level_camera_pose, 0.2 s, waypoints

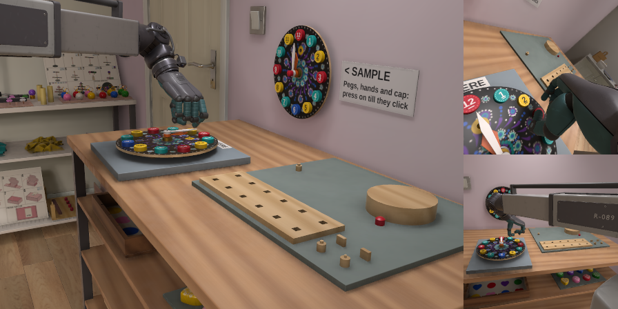R -99 257 1124, -1 100 -1, 76 0 -65, 8, tips 18 28 104, 18 67 105, 6 36 87, -9 31 79, -18 32 70. Base. Camera 350, 1 27 96, 100 -2 0
R475564531499600499576500435008t500500500i500500500m500500500r500500500l500500500 B500500500

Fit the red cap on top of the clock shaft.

R486564520500600499576499435009t500499500l500500501
